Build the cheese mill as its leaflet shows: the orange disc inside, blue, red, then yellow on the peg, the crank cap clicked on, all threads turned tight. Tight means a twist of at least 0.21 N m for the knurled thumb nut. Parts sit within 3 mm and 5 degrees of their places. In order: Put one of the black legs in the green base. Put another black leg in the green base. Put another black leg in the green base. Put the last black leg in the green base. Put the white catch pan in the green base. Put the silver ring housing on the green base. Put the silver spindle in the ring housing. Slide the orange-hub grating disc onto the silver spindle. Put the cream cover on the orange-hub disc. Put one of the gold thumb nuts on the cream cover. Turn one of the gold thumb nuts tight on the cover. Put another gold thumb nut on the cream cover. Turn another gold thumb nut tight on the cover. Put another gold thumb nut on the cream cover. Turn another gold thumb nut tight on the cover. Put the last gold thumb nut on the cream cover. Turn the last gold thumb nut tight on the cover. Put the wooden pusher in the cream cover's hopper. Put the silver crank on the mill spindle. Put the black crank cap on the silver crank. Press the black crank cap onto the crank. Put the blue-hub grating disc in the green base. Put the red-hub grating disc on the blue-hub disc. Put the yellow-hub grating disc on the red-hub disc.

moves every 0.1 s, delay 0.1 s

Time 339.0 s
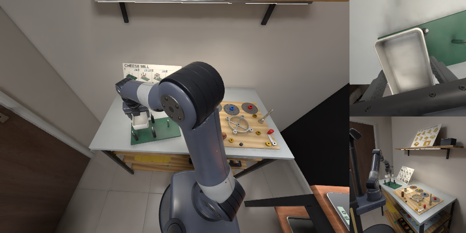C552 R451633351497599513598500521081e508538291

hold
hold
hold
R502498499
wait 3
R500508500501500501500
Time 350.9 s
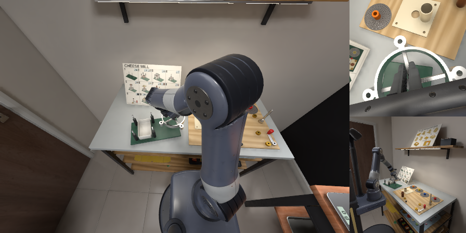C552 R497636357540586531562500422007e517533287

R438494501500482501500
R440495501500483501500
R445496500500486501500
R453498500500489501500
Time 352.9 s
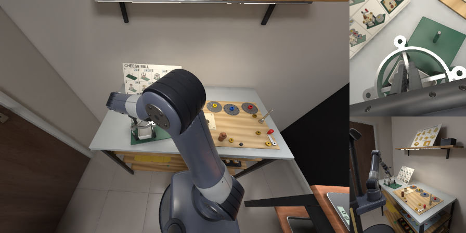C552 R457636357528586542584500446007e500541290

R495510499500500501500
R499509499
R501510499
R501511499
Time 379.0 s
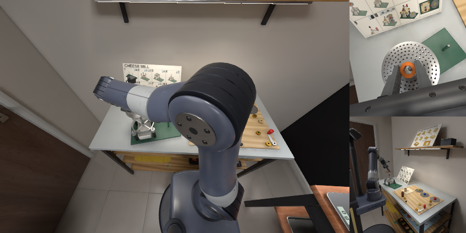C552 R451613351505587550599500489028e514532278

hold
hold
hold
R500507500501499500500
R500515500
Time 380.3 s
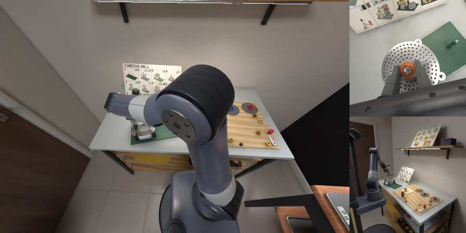C552 R451631352505586550599500490028e508535282

R501525499
R501520500
R501514500
R501509499
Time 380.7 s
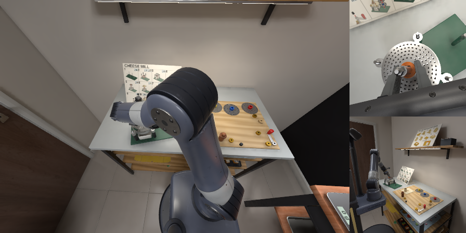C552 R451640352505586550599500490028e504537285

hold
R501500500
R501499500
hold
hold
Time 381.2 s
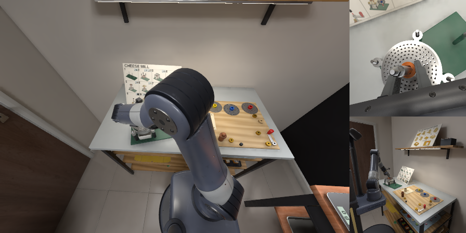C552 R451642352505586550599500490028e503538285

R501503500
R501508500
R501509499
R501506499
R501503500
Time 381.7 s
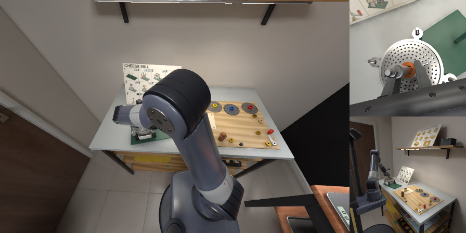C552 R451645352505586550599500490028e502539286

hold
hold
R501500500500500500518
hold
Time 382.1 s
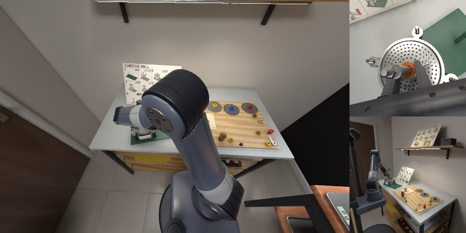C552 R451646352505586550599500490028e501539287

hold
hold
R501497499
R501490499
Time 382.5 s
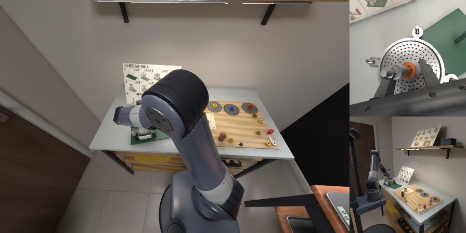C552 R451646352505586550599500490046e501539287

R501481499
R501468500
R501458500
R501450499
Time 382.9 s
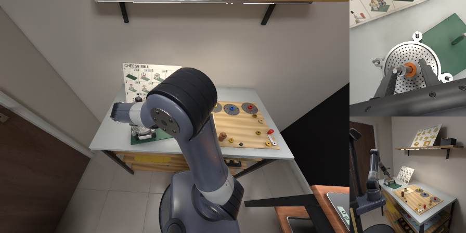C552 R451635352505586550600500490046e507535282

R501447499
R501452499
R503461500
R510477501
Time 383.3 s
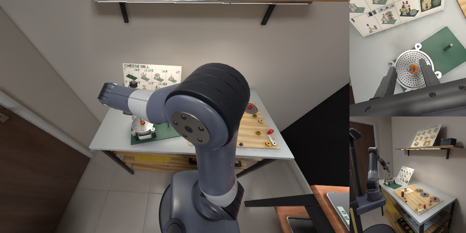C552 R451613352505586550600500490046e514532278

R520491502500501500500
R533505503499503501500
R544514504499505501500
R552520505498506500500
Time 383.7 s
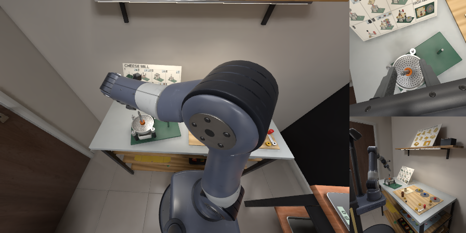C552 R462612353506587549599501487046e522529275

R554522505498507500507
R555523505498508500500
R555522504498508500510
R556523504497509501500
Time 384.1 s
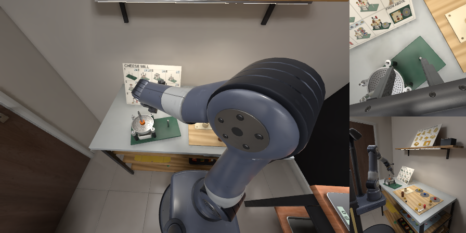C552 R482620355510588546597501478053e527528274

R556523505497509501504
R557523505497509500500
R554522505498509500500
R556523505498509501500
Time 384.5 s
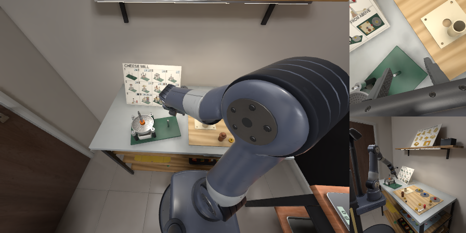C552 R510632358515591540593500463065e533528276

R556523505498509501500
R555522505498508500500
R555523505498507500500
R549520504499506500500
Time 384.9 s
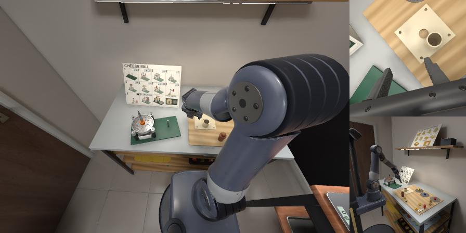C552 R531641360518592535588501453065e535529281

R544518504499505500500
R532512503499504500500
R521508502
R510504501
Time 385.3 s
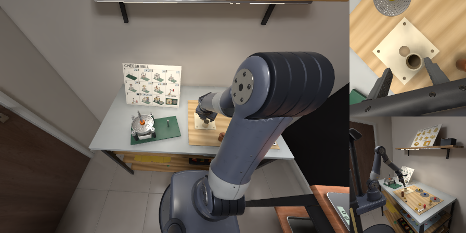C552 R550649362520593531584500446065e539531288

hold
hold
hold
hold
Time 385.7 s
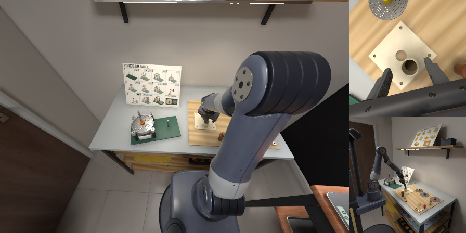C552 R552650363520593531584500446065e540531290

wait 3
R500508499500501501493
R500517499
R501523500
R501523500
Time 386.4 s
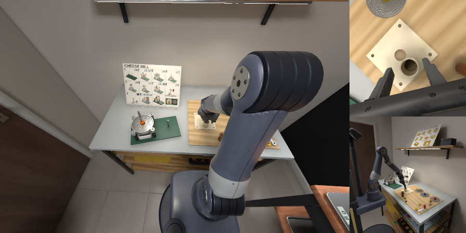C552 R552654363520593531583501445058e540532293

R500518500
R500511499
R500506499
hold
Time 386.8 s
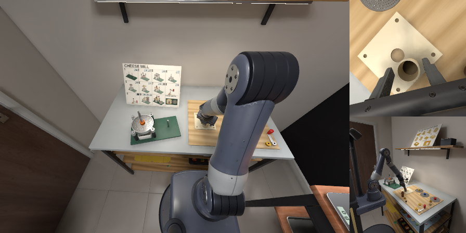C552 R552662363520593531584501445058e541535300

hold
hold
R501499499500500500460
R501499499500500500460
R500500500500500500460
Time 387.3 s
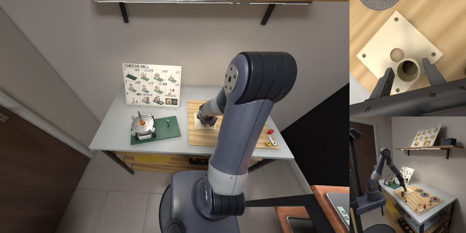C552 R552662363520593531584501445055e541536300

R500500500500500500460
R500500499500500500490
R501500499500500500490
R501497499500500500490
R501493500501499499500
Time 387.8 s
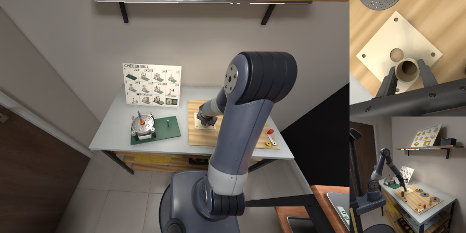C552 R552662363520593531584501445041e541536300

R501487500
R500482499
R500482500
R501486500
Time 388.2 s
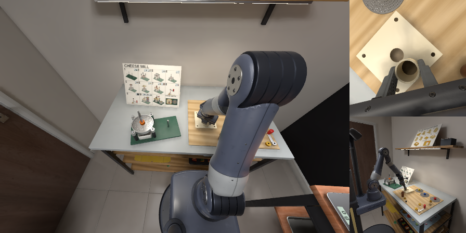C552 R552658363521592532584500446041e540534296

R501491500
hold
hold
R500499499
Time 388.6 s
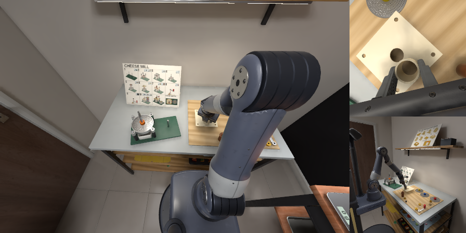C552 R552654363521592532584500446041e540532292

hold
R496496499
R488492499
R476484499500499500500
R464477498500497500500
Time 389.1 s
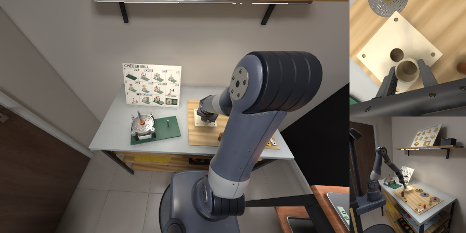C552 R550652362521592532584500446041e539532291

R455472497500497501500
R450469497500496501500
R449469497500495501500
R447468497500495501500
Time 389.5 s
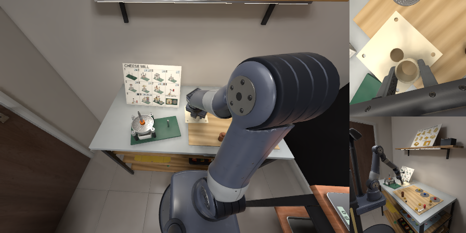C552 R531641361519593533586500450041e535529282

R447467497500495500500
R448468498500496500500
R449468498500496501500
R449468497500495501500
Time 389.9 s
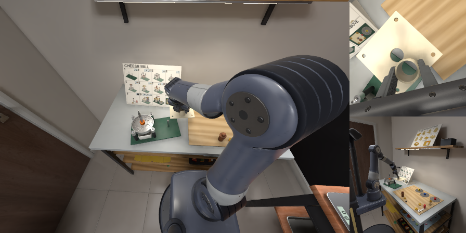C552 R508626360517593534590500456041e532528276

R449468497500495501500
R449469498500495501500
R447468498500495501500
R448468497500496500500
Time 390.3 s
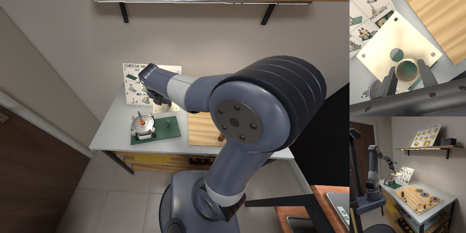C552 R482611358513593535593500464041e525529277

R454472497500497500500
R460477498500497501500
R470488499
R483503499
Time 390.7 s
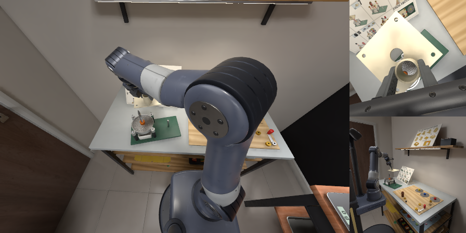C552 R462600357511593535595500468041e517532281

R492514499
R498517500
R501514500
R501506500
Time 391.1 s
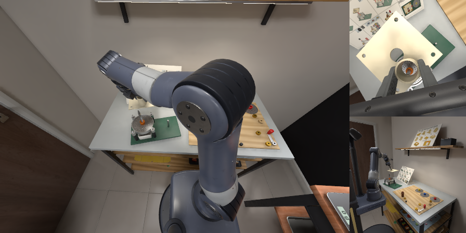C552 R458605357511593535595500468041e515533282

hold
R501499499
hold
R500499495
R497498488
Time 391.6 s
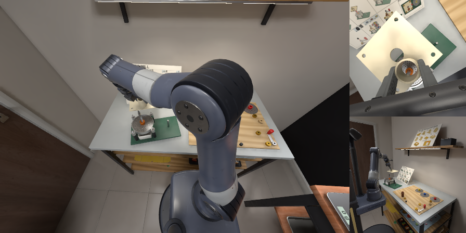C552 R458607357511593535595501468041e514533282

R494498479501499500500
R491499470
R491503470
R493510477
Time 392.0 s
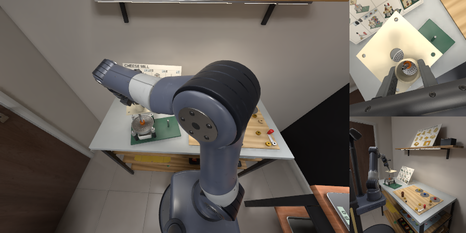C552 R455607347511593536595501469041e516531277

R496518487
R499525494
R501528499
R501530500
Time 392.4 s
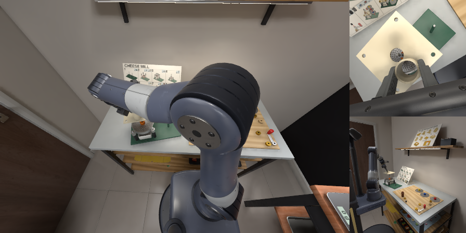C552 R453616342511593536595501469041e513532278

R501529500
R501528500
R501526500500500500500
R501522499
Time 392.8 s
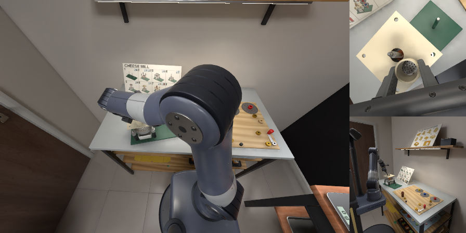C552 R453628342511593536595501469041e510534280

R501516499
R501510500
R501506500
hold
